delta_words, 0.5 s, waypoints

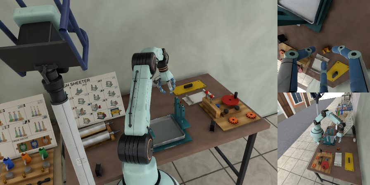R 119 829 1188, 20 97 -13, -21 17 96, 52, tips 0 -34 146, 30 17 146, -30 17 146. Base. Camera 978, -5 57 82, 100 10 0

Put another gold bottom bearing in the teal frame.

R right 59 down 66 away 39 tipaway 10 cw 26 tipleft 10 close 1t500500501i500500501m500500501 B500500500
